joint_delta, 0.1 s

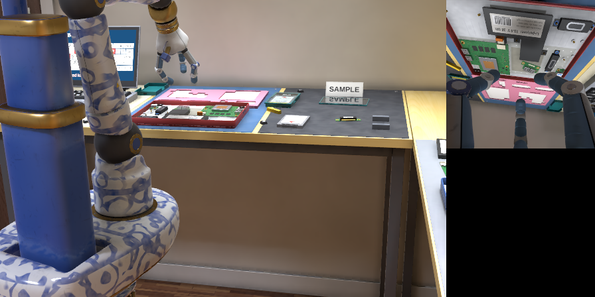R joints 0 -18 7 117 2 58 -75, 412 52 927, 39 4 -92, 13 99 10, 58, tips 0 -45 147, 28 16 147, -29 17 147. Torso joints 280. Base. Camera -1002 -907 1261, 82 48 -31, 50 -87 -3

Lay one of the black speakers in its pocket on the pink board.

R527506539485514552636481t500513500i493496500m507496500 B500500500
